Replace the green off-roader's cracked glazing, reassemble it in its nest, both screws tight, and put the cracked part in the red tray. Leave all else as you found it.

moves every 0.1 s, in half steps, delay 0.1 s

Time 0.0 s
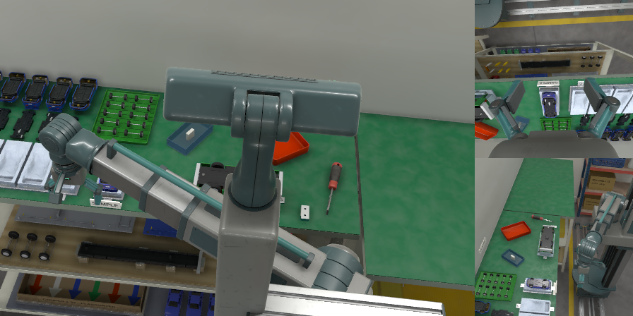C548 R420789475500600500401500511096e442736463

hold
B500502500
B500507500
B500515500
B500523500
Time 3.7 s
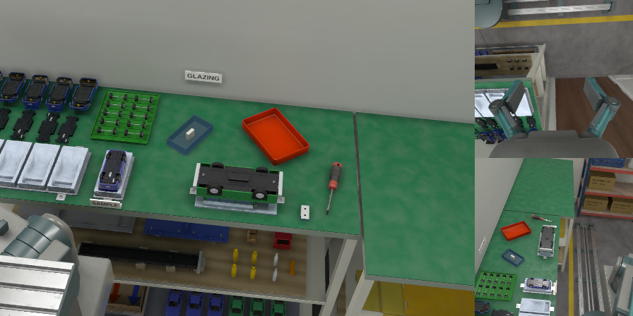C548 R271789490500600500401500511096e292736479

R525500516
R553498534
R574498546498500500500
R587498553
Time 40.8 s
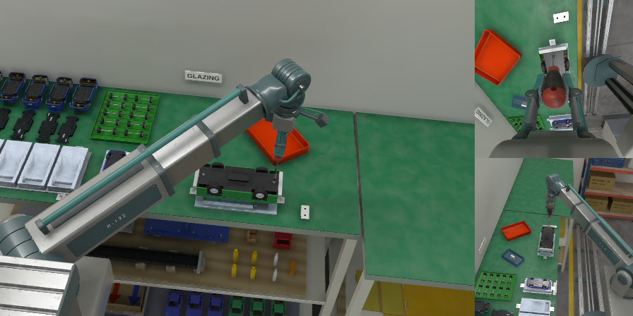C548 R546774511500600500470500405028e526723497

R498486498500578500500
R498490498500606500500
R498496498500632502500
R498498500500644500500
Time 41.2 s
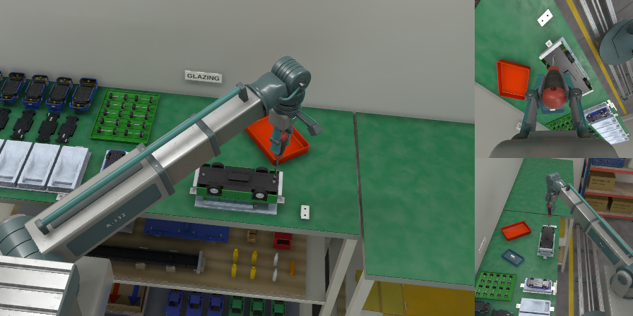C548 R546772511500600500427500431028e526722497

R496500500500648500500
R496500502500648500500
R496500502500648500500
R498500502500648500500
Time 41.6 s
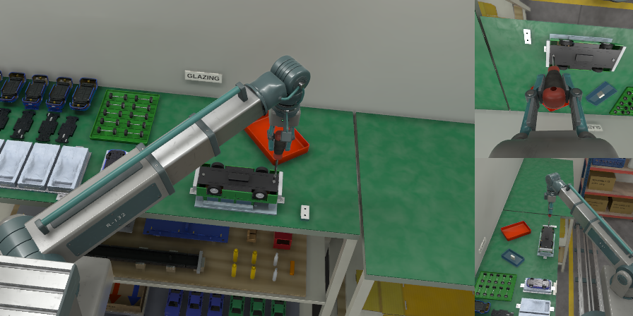C548 R546772511500600500400500510028e526722497

R498500502500648500500
R498500502500648500500
R500500504500648500500
R500498504500648500500
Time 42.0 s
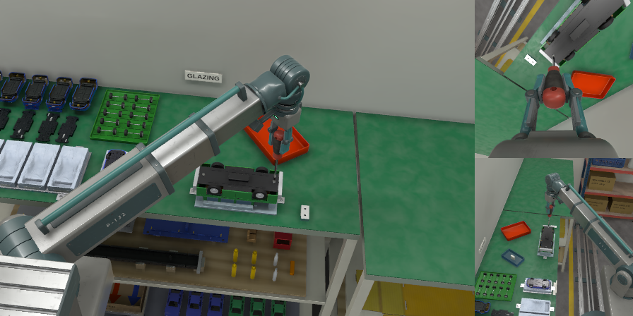C548 R545772511500600500443500582028e526722497

R500498504500648500500
R502500502500650500500
R502500502500650500500
R502500502500648500500
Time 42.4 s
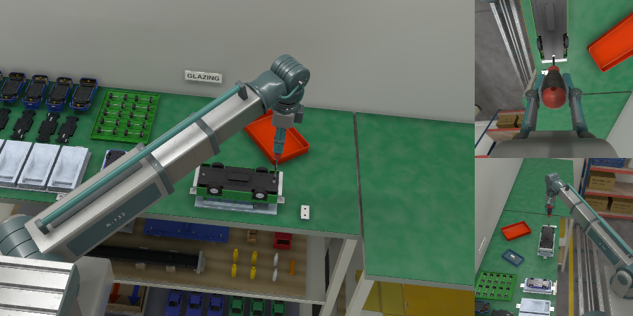C548 R545772512500600500526500597028e526722498

R502500502500648500500
R504500500500648500500
R504500500500648500500
R504500500500648498500
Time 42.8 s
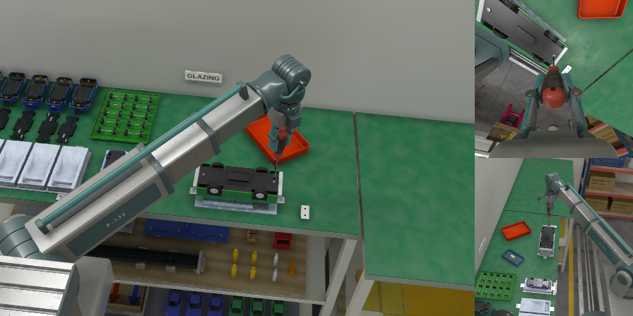C548 R546772512500600500590500543028e526722498

R502500500500650498500
R502500498500642500500
R502508498500600500500
R502516498500546500500
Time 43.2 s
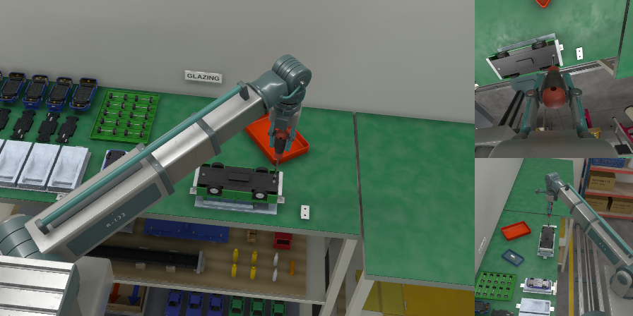C548 R546772512500600500592500462028e527722498

R500516500500472500500
R498510502500414500500
R498504500500376500500
R496502502500360500500
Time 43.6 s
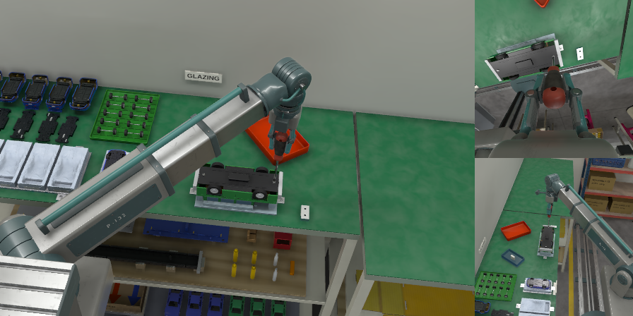C548 R546774512500600500597500477028e527723498

R498504500500354500500
R496504500500352500500
R498504500500352500500
R498504500500352500500
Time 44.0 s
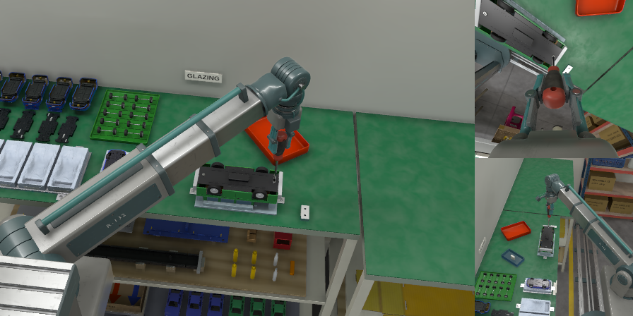C548 R546774512500600500582500557028e526723498

R498504498500352500500
R498504498500352500500
R498504498500352500500
R498504498500354500500
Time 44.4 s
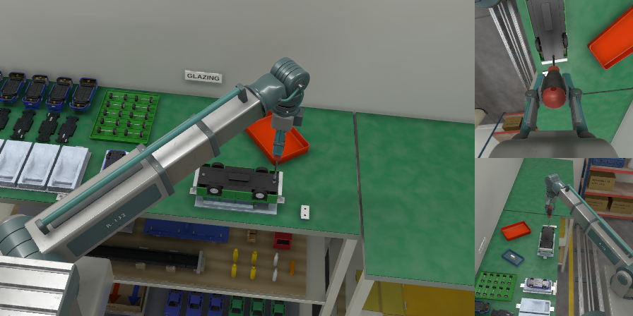C548 R546774512500600500511500599028e526723497

R498504498500354500500
R500504498500352500500
R500504498500352500500
R502504498500352500500
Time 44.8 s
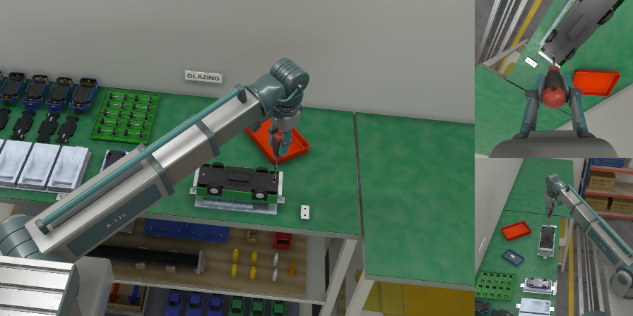C548 R545774511500600500433500574028e526723497

R502504498500352500500
R502504498500352500500
R502504498500352500500
R502504500500352500500
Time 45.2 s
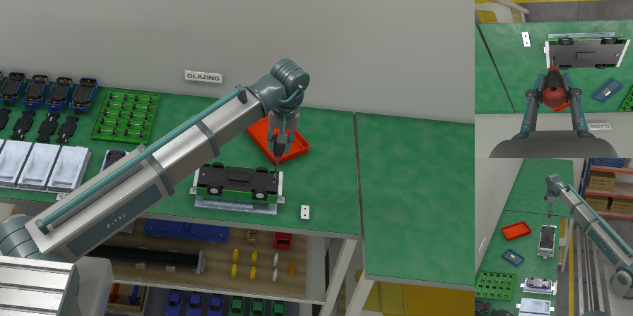C548 R546774511500600500400500498028e526723497

R502504500500352500500
R502504500498354500500
R502504502500354500500
R502504502500352500500
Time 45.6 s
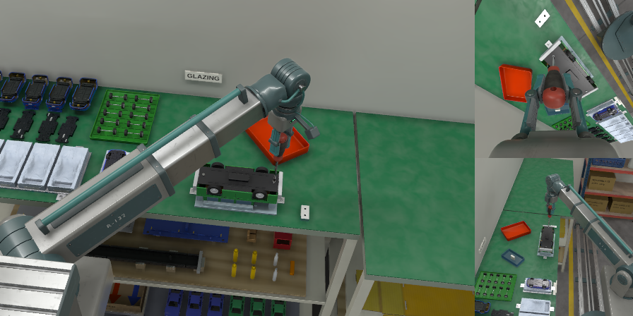C548 R546774511500600500436500424028e526723496

R502504502500352500500
R502504502498360500500
R502504502498400500500
R500504502500444500500
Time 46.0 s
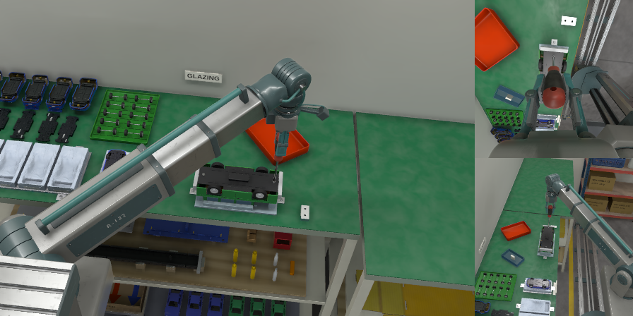C548 R546774511500600500512500401028e527723497

R500504500
hold
hold
hold
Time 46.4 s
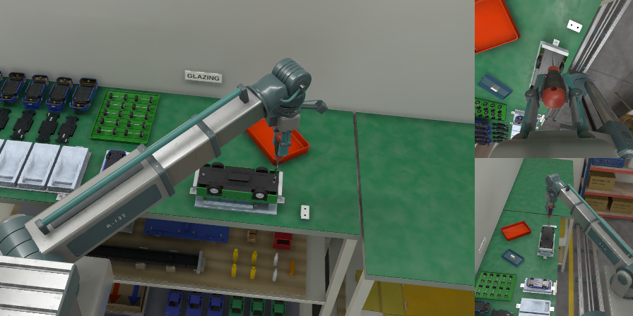C548 R547774511500600500527500404028e527723497

R500504500500538500500
R500504498500578500500
R498504498500608500500
R498502498500612500500
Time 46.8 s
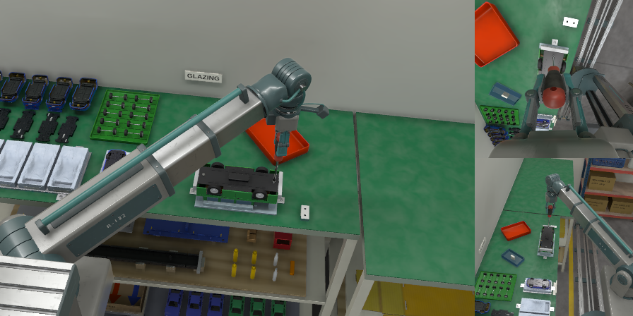C548 R546774511500600500502500400028e527723497

R498494498498588500500
R500486500498566500500
R498486500500578500500
R498490500500606500500
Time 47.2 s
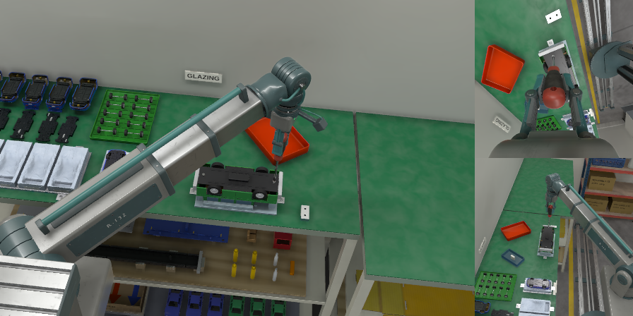C548 R546773511500600500453500412028e526723497

R498496500500632500500
R498498500500644500500
R496500500500648500500
R496500500500648500500
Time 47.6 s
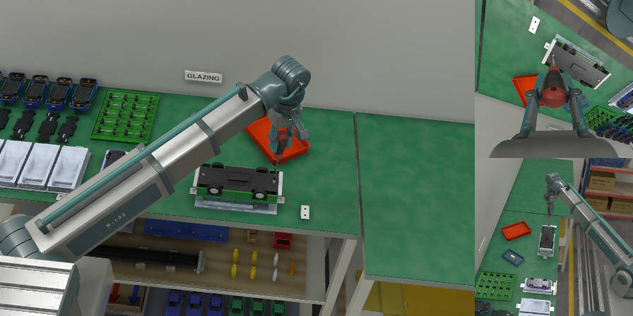C548 R546772511500600500405500467028e526722497

R496500500500648500500
R498500502500648500500
R498500502500648500500
R498500504502648500500
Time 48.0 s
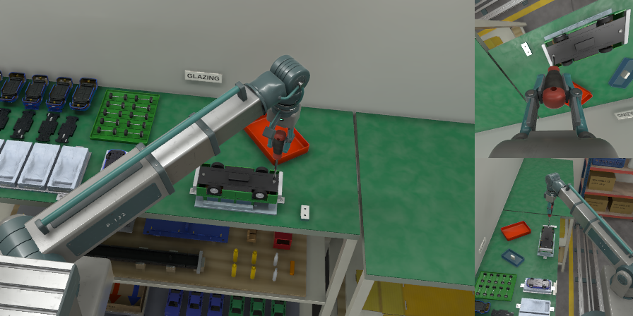C548 R545772511500600500414500551028e526722497

R500500504502648500500
R500498504500648500500
R502498504500650500500
R502500502500650500500
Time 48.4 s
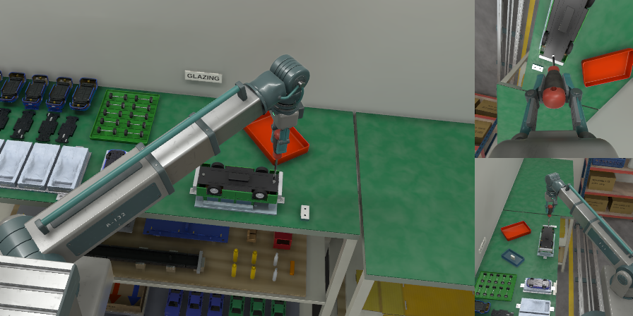C548 R545772512500600500482500598028e526722497

R502500502500648500500
R502500502500648500500
R502500502500648500500
R504500500500648500500
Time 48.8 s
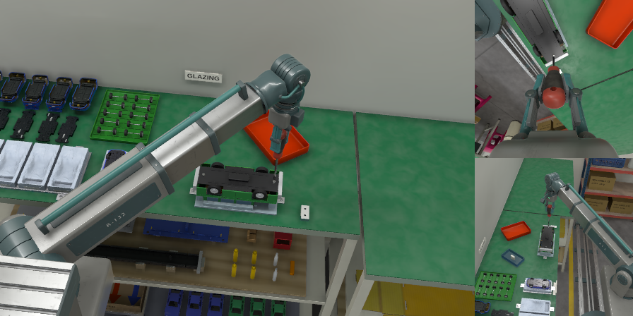C548 R546772512500600500564500577028e526722498

R504500500500648500500
R504500500500650500500
R502500498500650500500
R502500498500642500500
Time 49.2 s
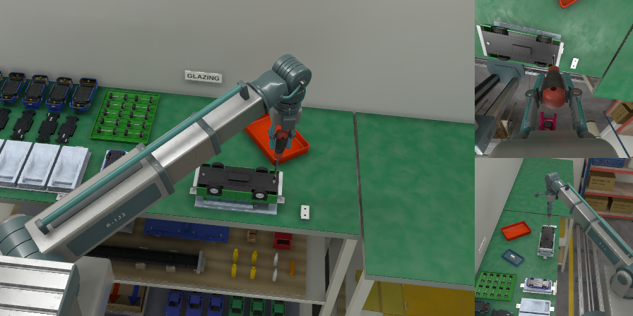C548 R546772512500600500600500501028e527722498

R502508498500600500500
R502516500500546500500
R500516500500472500500
R498510500500412500500
